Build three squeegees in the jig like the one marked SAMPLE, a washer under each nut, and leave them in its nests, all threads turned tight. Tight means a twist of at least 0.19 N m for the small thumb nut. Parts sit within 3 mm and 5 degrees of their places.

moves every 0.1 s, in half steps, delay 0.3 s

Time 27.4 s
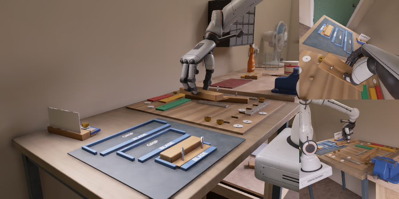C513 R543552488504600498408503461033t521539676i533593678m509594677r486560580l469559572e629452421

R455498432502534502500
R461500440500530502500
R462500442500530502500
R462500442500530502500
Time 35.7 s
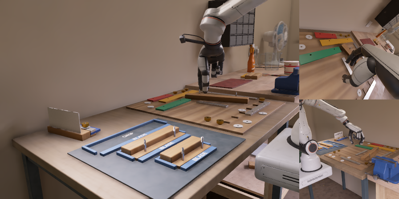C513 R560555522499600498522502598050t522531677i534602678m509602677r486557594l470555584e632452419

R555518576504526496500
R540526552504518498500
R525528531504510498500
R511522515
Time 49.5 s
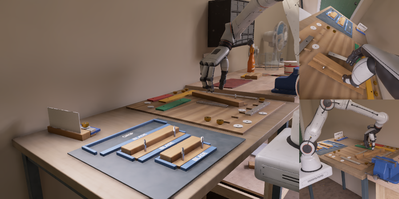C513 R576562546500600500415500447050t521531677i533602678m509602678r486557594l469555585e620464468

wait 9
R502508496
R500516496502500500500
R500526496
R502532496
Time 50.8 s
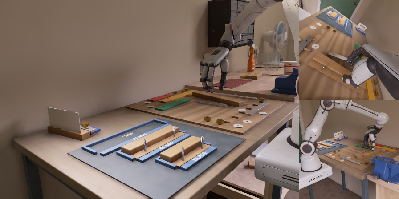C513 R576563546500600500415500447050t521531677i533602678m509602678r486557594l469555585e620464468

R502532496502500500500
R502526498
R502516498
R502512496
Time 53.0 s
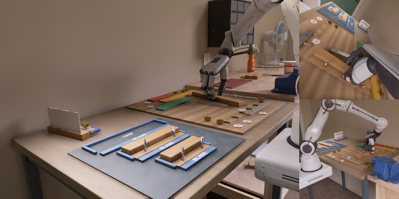C513 R576571546501600502415501447033t522539677i534593678m509593678r486557588l470557579e619465470

R500500496r500501496l500501497
R500496496
R502488498r499501497l500501497
R502474498
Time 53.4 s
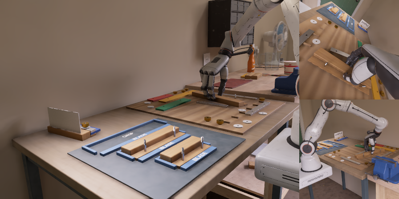C513 R576571546500600501415501447033t522539677i534593678m509593678r486558584l470558576e619465470

R502458498r499502498
R500442498498500500500
R492436490498502500500
R481440475498508500500
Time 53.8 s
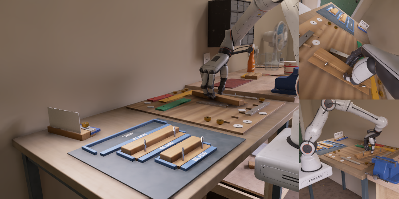C513 R576568546500600501415501447033t522539677i534593678m509594678r486559580l469559573e620464468

R462452456498516500500
R443470437498522500500
R427486423498528498500
R418492410498532498500
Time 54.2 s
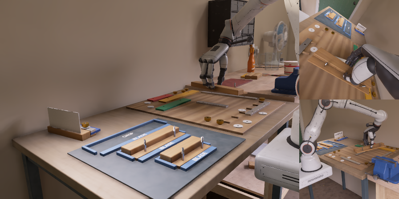C513 R573555543500600500413500451033t522539677i534593678m509594678r485560579l469560572e620460460

R414496406498534500500
R412498406500534500500
R414498408500534500500
R412496406500534502500
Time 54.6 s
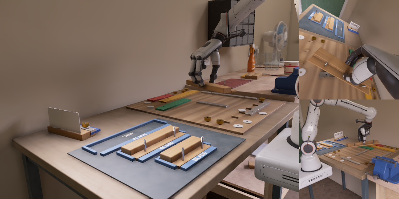C513 R556552526502600498404502471033t522539677i534593678m509594678r485560579l469560572e620454442

R412496406500534502500
R412498406502534500500
R418498410502532500500
R426498417502530502500
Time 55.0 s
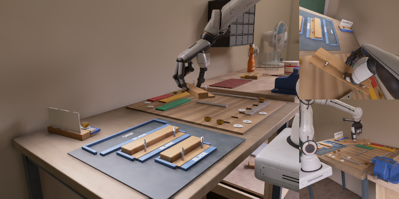C513 R539552508504600497400504493033t522539677i534593678m509594678r485560579l469560572e623452430

R429498423500528502500
R431498427500526502500
R435498431502524502500
R437498431502524500500
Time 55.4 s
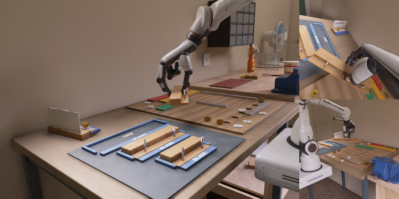C513 R519552488505600496402506520033t522539677i534593678m509594678r485560579l469560572e629452423

R439498433500522500500
R437500433500522500500
R435500429500526500500
R429500421500528498500
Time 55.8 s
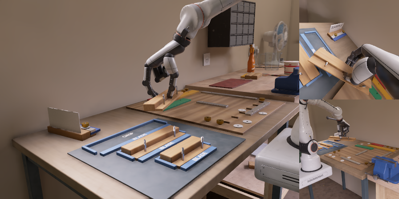C513 R505552473506600496408507538033t522539677i534593678m509594678r485560579l469560572e627452424

R427502419500528498500
R431512427500526498500
R445526440500522500500
R466542460500514500500
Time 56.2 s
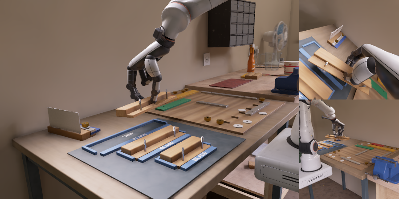C513 R490552457506600495417508556033t522539677i534593678m509594678r485560579l469560572e615453426

R483552477500508500500
R496550492
R504542496498500502500
R504526498
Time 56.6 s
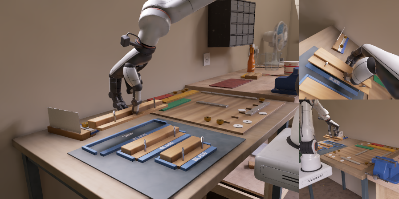C513 R479558446507600495426509567033t522539677i534593678m509594678r485560579l469560572e602455425

R504512500
hold
hold
hold
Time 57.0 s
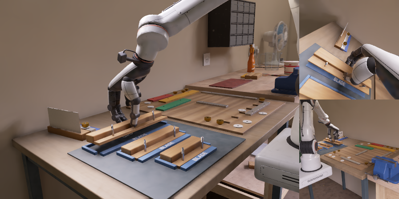C513 R478566446507600494427509567033t522539677i534593678m509594678r485560579l469560572e600456425

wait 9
R504500500
R504502502
R504506502502502498500
R504510502t505538486i496481494m499481492r500501500
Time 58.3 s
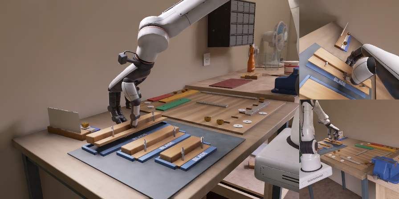C513 R478567446506600494427509567033t522539677i534593678m509594678r485560579l469560572e600456425

R504510500
R504510500
R502508500
R498506500
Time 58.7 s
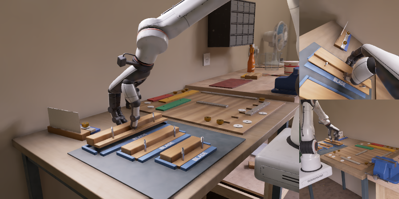C513 R478568447507600495427509568033t522540676i533594678m509593678r486561580l469560572e599456425

R496506498
R498508498
R500510498502500502500
R504512496506500504500
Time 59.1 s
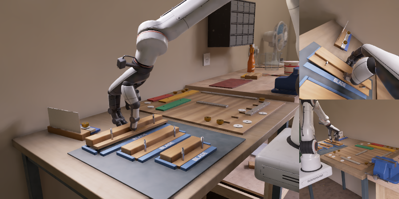C513 R477569447507600495427509568033t522539677i532593678m508593677r486561580l469560572e597457425

R508514494508500506500
R510516494508500506500t504539487m500483494
R502500500498500498500
R500500502496500496500
